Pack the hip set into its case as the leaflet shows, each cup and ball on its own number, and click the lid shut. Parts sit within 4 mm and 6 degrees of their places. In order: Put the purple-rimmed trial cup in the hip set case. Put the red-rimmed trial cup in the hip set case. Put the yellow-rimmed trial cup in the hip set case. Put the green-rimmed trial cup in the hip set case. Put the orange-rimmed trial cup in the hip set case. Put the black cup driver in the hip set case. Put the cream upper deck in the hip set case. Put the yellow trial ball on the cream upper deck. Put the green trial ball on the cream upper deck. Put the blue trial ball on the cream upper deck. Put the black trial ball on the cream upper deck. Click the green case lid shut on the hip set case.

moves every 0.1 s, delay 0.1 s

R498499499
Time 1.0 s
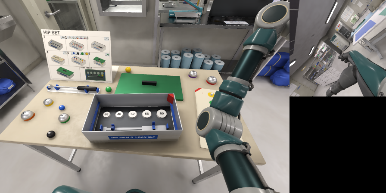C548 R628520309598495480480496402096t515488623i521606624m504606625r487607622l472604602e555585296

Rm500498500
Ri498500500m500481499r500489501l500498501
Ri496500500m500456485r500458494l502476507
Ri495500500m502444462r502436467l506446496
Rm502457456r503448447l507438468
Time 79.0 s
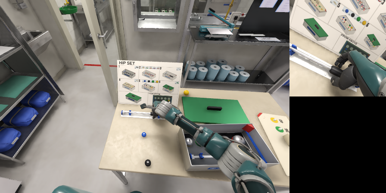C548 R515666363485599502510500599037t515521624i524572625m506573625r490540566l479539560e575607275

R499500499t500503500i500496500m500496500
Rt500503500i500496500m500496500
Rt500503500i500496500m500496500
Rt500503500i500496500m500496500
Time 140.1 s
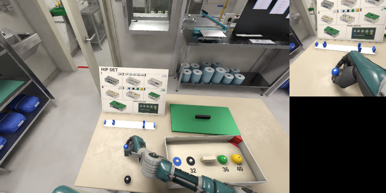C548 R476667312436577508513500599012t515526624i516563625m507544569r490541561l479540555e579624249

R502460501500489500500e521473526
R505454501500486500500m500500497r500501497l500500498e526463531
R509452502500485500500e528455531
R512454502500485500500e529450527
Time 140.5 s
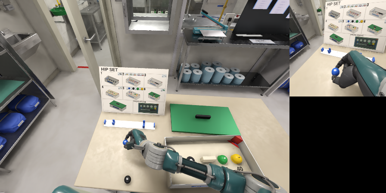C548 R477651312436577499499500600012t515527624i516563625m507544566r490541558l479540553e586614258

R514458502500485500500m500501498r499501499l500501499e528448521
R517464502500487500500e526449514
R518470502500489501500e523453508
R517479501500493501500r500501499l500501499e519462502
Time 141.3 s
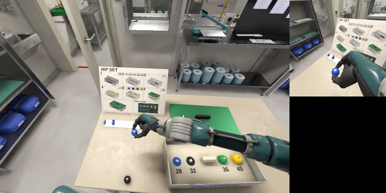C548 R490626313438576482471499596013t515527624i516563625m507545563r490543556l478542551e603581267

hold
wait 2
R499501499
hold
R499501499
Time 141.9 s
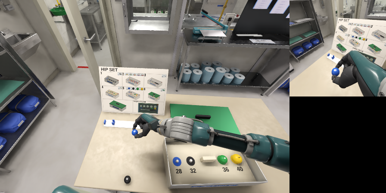C548 R490627313438576482471500596013t515527624i516563625m507545563r490543556l478542551e603581267

hold
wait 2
B500498500
Rt502515496 B499491500
B498480500
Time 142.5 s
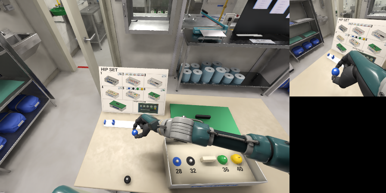C548 R490627313438576482471500596013t515527624i516563625m507545563r490543556l478542551e604581267

B497469500
B496460500
B496454500
B495451501
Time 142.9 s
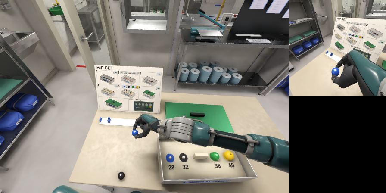C548 R491627312438577482471500596013t515527624i516564625m507545563r490543556l478542551e604581267

B495450501
B495452501
B496455500
B497461500
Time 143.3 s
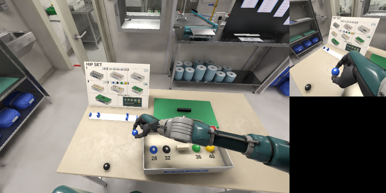C548 R490627313438576482472500596013t515527624i516564625m507545563r490543556l478542551e603581267

B497468500
B498478500
B499488500
hold
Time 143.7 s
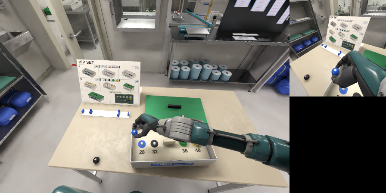C548 R489627313438576482472500596013t515527624i516564625m507545563r490543556l478542551e602582268

hold
hold
hold
hold
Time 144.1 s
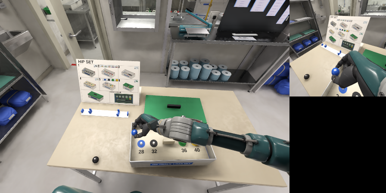C548 R490627313438576482471500596013t515527624i516564625m507545563r490543556l478542551e603581267

hold
hold
hold
R507508500500498500500
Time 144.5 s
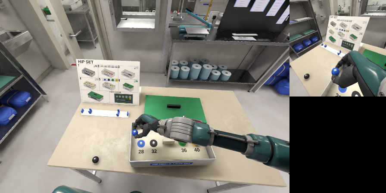C548 R490627313438576482471500596013t515527624i516564625m507545563r490543556l478542551e603581267

R516518500500496500500
R516527500500495500500
R509532499500495500500
R502530499500496499500
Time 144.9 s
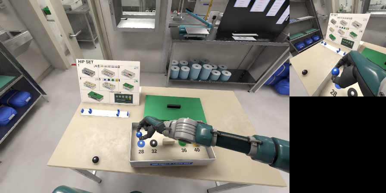C548 R495634313439576479467500594013t515527624i516564625m507545563r490543556l478542551e606579265

R499524498500497499500
R499514498
hold
hold
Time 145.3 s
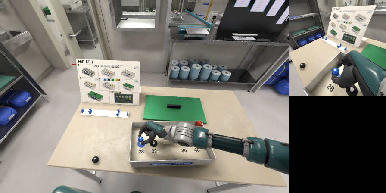C548 R496644312440577476463500593013t515527624i516564625m507545563r490543556l478542551e604581266

hold
hold
hold
R498499500
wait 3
R499509500
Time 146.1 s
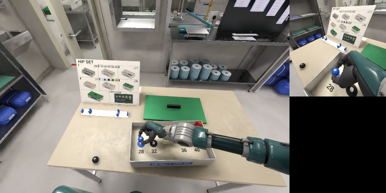C548 R496644312440577476463500593013t515527624i516564625m507545563r490543556l478542551e604581266

R499518500
R499521499
R499517499
R499513499
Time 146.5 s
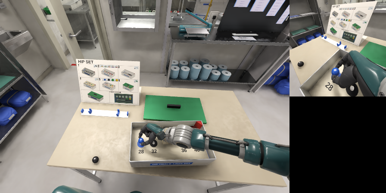C548 R496650312440577476463500593013t515527624i516564625m507545563r490543556l478542551e603585266

R499510499
R499507499
R499506500
R499505499
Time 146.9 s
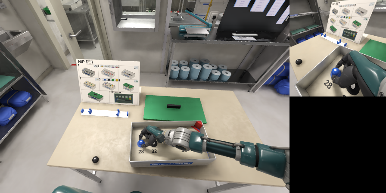C548 R496654312440577476463500593013t515527624i516564625m507545563r490543556l478542551e602587266

R498503499
hold
R499501499
hold
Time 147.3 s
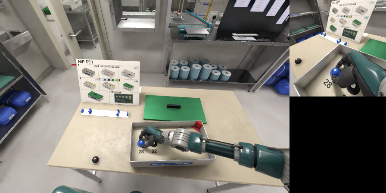C548 R496656312440577476463500593013t516527624i516564625m507545563r490543556l478542551e601588266

hold
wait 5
Rt500507498i501493498
Rt499500500i500499500
Rt500499500i500501500
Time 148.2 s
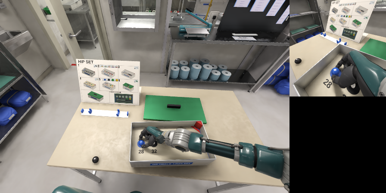C548 R496656312440577476463500593013t516527624i516564625m507545563r490543556l478542551e602588266

Rt500498500i500501500
Rt500498500i500502500
R499500499t500498500i500502500
hold
Rt500501500i500502500m500500501r500500501l500499501
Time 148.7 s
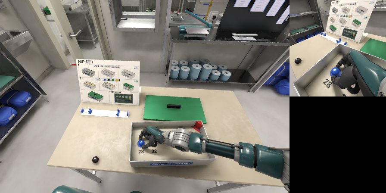C548 R497656312440577476463500593017t516524624i515567625m507545563r490543556l478542551e602588265

R499493500t500501500i500502500m500499503r500499502
R499481500t499500500i500502500m500499506r500497503l501498504e504487503
R496469499m500500506r500498505l500499504e506482503
R492461498m499500506l501498505e506482503
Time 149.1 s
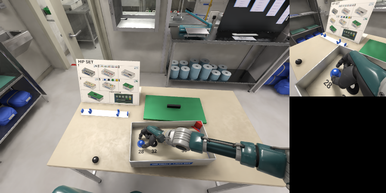C548 R497652312440577476463500593017t516524624i515569625m507544566r490541558l478541552e602586266

R481464493501501498500m499500505r500500503l500500503e498497504
R464475488501502497500m500500502r500500502
R451487485501503495500m500500502r500500502l500500502
R446496485502504494500m500500502r500500502
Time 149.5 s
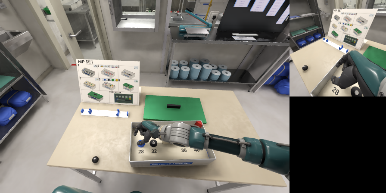C548 R489639310442578478464500593018t515524624i515570626m506544572r490540562l478540557e601586268

R446501485503504494500r500500502e455535519
R447505484502504495500r500500502l501500501e450531518
R448509484502505495500r500500502e446529516
R449513484502505494500l501499501
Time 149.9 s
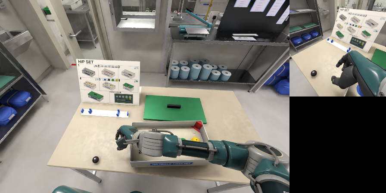C548 R465639303448584484470500596018t515524624i515570626m506544574r490540565l479540559e577604277

R451518485502504494500
R454522486502504494500
R462526489502504495500e453528488
R471528491501503496500e463533475
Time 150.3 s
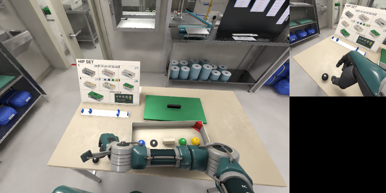C548 R447646298453588489476500597018t515524624i515570626m506544574r490540566l479539560e559612278

R481527493500502497500e475531470
R490524496e485524472
R496518498501500499500e493515480
R499509499
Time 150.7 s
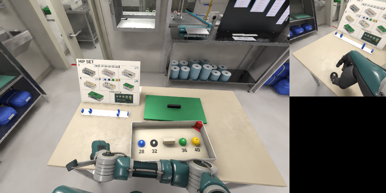C548 R439657296457590490479500598018t515524624i515570626m506544574r490540566l479539560e547624268

hold
hold
R500506499t500494500i500506500e499506490
R500512500t500493500i500507500e497512481
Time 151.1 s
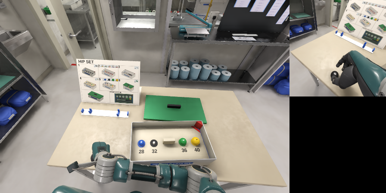C548 R438660296458590491479500598018t515524624i515570626m506544574r490540566l479539560e547627264

R500516500500501500500e496514477
R500516500e496513478
R500516499e495512477
R500514499e495510479
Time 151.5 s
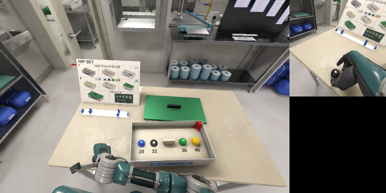C548 R438665296458590491479500598028t515517624i515577626m506544574r490540566l479539560e545631257

R499508499e497506487
R499503499e499502495
hold
hold
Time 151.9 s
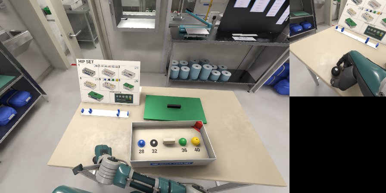C548 R438669296458590491480500598029t515517624i515577626m506544574r490540566l479539560e544634251

Rt500503500i500497500
Rt500505500i500495500
hold
Rt500504500i500495500
Rt500503500i500495500
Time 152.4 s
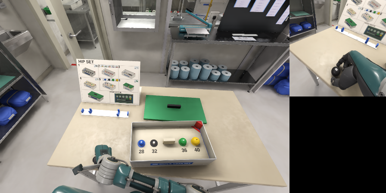C548 R438669296458590491480500598023t515521624i516573626m506544574r490540566l479539560e544634251

Rt500503501i500495500
Rt500503501i500495500
Rt500504500i500495500
Rt500502499i500498499
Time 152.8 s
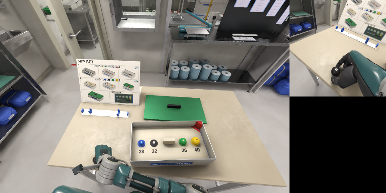C548 R438669296458590491480500598017t515524625i516568626m506544574r490540566l479539560e544634251

Rt500507498i500494498m500500499r500500499l500500499
Rt501512497i501489497m500500497r500500497l500500497
Rt501515496i501486496l501500497
Ri502486496m500500497r500500497
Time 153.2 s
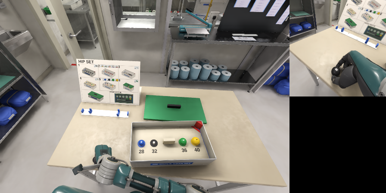C548 R438669296458590491480500598015t515525624i515567625m506544573r490540565l479539559e544634251

R500499500m500500497r500500497l501501497
R500496500t501514497m500500497
R500487500m500500497r500500497
R502477500500499500500m500500497r500500497l500500498
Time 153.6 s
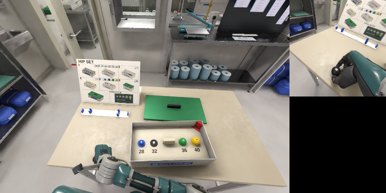C548 R439668296458590491480500598015t515526624i515566625m506544569r490540561l479540555e544634251

R510468501500498500500
R519464503500496500500m500500497r500501498l500500498e519491515
R529464506500494500500e529488518
R537468509500494500500m500500497r499501498l500501499e537485517
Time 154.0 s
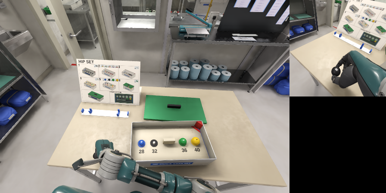C548 R444654297458590490476500597015t515526624i515566625m506544565r491540558l479540553e548632255

R542473510500494500500
R545477510499493500500
R547481510499493500500m500501499r500502499l500501499
R548484511500493500500
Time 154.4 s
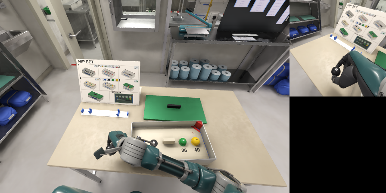C548 R462643301459590485467500594015t515526624i515566625m506544563r490541557l479541552e565625260

R548488511500493500500
R549490511500493500500e548471495
R549493512500493500500e546469492
R549495512500493500500e542470488
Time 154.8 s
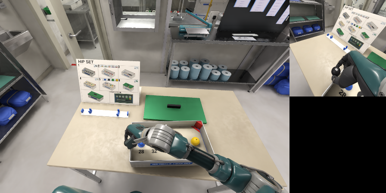C548 R484638306461590481457500590015t515526624i515566625m506545562r490542556l478541551e585614259

R547499511500494500500e536472485
R545502510500494500500
R540505510500495500500
R533508508500497500500
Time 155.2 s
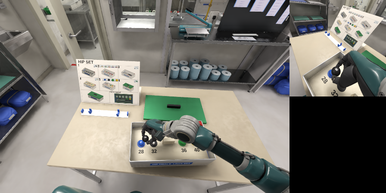C548 R504638311462590478449500586015t515526624i515566625m506545562r490542556l478541551e600603253

R521513504
R511516502
R504511500
hold
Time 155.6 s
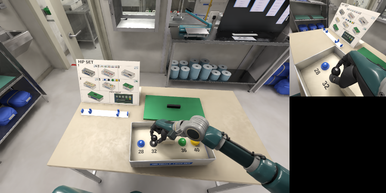C548 R512644313463590477447500585015t515526624i515566625m506545562r490542556l478541551e605600249

hold
hold
R497509499
R496518499
R496520498
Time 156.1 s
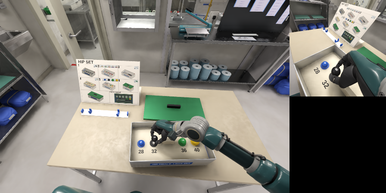C548 R512646313463590477448500585015t515526624i515566625m506545562r490542556l478541551e604601248

R498517498
R499513499
R499510500
R499507500
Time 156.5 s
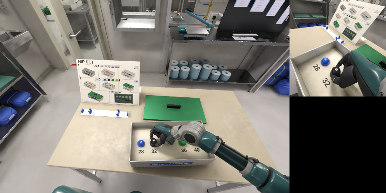C548 R512653313463590477447500585015t515526624i515566625m506545562r490542556l478541551e603603247

R499506500
R499504499
R499503499
hold
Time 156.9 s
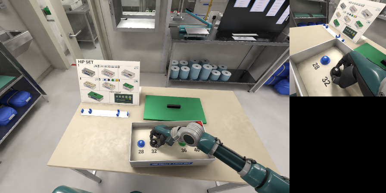C548 R512655313463590477447500585015t515526624i515566625m506545562r490542556l478541551e602604247

hold
Rt501511498i501490498
Rt500504499i500497499
Rt500499500i500501500
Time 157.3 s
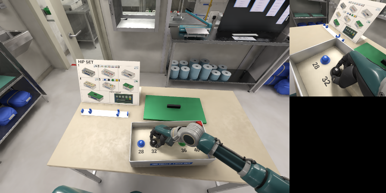C548 R512656313463590477447500585015t515526624i515567625m506545562r490542556l478541551e602604247

Rt500498500i500501500
Rt500498500i500501500
Rt500497500i500502500
Rt500497500
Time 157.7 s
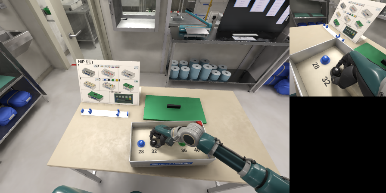C548 R512656313463590477447500585019t515523624i515570625m506545562r490542556l478541551e602604247

Rt500497500
Rt500497500
hold
R498498499
R498488499
R499475501t499500500i500501500m500499503r500499502l500499501
R501465504t500501500m500499506r500499504l500499503
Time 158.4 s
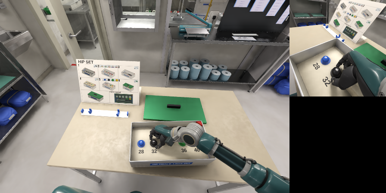C548 R512654312463590477447500585023t515520624i515570625m506545562r490542556l478541551e603604247

R503462506i500501500r500497505l501497504
R502474504i500501500m500500506r500499506l501499505
Rm500500506
Rm500500502r500501503l500500502
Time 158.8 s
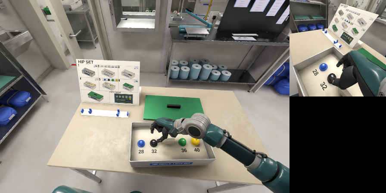C548 R513640315463590477448500585022t515521624i515572625m506544569r490540561l479539555e605599249

R498500500m500500502r500500502l500500502
Rm500500502r500500502
Rt500497501i500505501m500500506r500499502
Rt500487502i500515502m499503522r500498514l501498505
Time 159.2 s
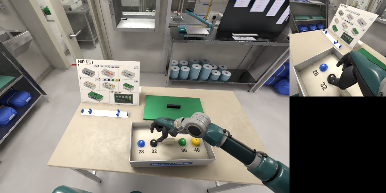C548 R513640315463590477448500585022t515521624i515572625m506543573r490540565l478539558e605599250

R499500499t500475501i501526500m497524543r498509539l501500526
Rt500473498i505526498m497549546r497539554l497523547
Rt500479497i506518497m499558530r496565542l492558541
Ri505509498r499551520l490564518
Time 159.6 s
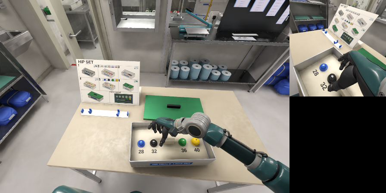C548 R513640315463590477447500585077t515496625i518600626m503575622r488559615l478546597e605599249

Rm501521500r501528501l495541499
Rm500507499r501513497l500518493
hold
R500499501500501499500t500507501i500497501m500497500r500500499l501499501
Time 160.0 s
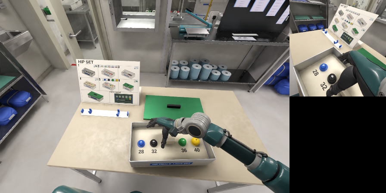C548 R513640314463590477447500585096t515488623i521606624m504606625r488603622l471602604e605599249

R505496510501503499500t500512501i500492501m500491500r500490500l500493504
R511492522501506498500t500515501i500489501m500488500r500488500l500491504
R518491533501508497500t500513500i500487500m500488500r500488500l501492503e501490511
R522492540502510496500t500512500i500489500m500488500r500488500l501493503e500489514
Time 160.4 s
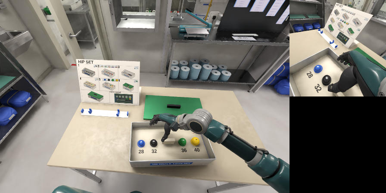C548 R516638321463591480453500588080t515501624i521596626m504596625r488595622l472595607e605598251

R525495544502512496500t500513500i500488500m500488500r500488500l500490502
R527498546502513496500t500516500i500488500m500488500r500488500l500486501
R527501548502513495500i500488500m500488500r500488500l500487500
R527504548502513495500i500488500m500488500r500489500l500490500
